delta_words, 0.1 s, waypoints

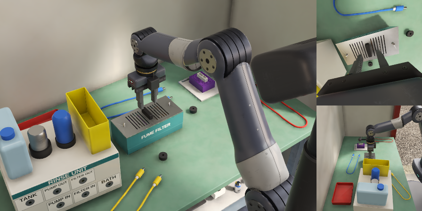R -37 897 1061, 0 100 0, 80 0 60, 42. Base. Camera 1037, 0 65 76, 100 0 0

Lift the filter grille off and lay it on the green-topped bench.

R left 2 down 7 near 1 cw 1 B500500500
